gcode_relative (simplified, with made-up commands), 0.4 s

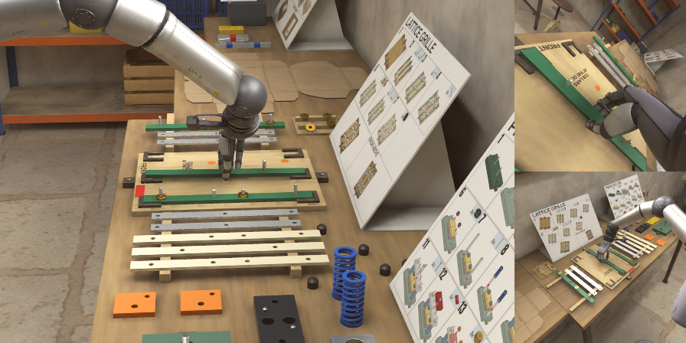R 521 -233 25, -9 2 -100, 24 97 0, 17, tips 13 24 104, 18 54 105, 3 54 105, -11 54 102. Base. Camera 113 -1562 628, 30 86 -40, 94 -33 1

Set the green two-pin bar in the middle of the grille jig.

G91 G1 X0.0 Y0.0 Z0.0 A0.0 B0.0 C0.0 S24.5
M100 (thumb) -0.2 -18.6 4.5
M100 (index) 0.9 12.6 2.1
M100 (middle) 0.0 7.3 1.1
M100 (ring) -0.4 7.0 0.9
